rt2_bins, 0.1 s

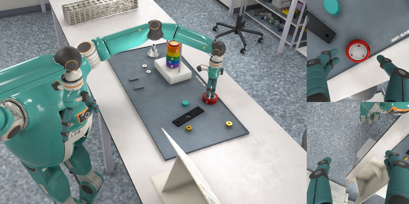R 319 -191 367, 0 0 -100, 1 100 0, 126, tips 0 -75 146, 12 74 147, -12 74 147. L 543 522 73, -1 -1 -100, -23 97 -1, 93, tips 0 56 146, 12 -55 147, -12 -54 147. Base. Camera 858 -775 1108, -33 68 -65, 89 45 1

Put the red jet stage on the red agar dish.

0 128 128 128 128 128 128 0 128 128 128 128 128 128 128 128 128 128 129 121 128 128 128 66 128 128 128 128 128 128 128 128 128 128 128 128
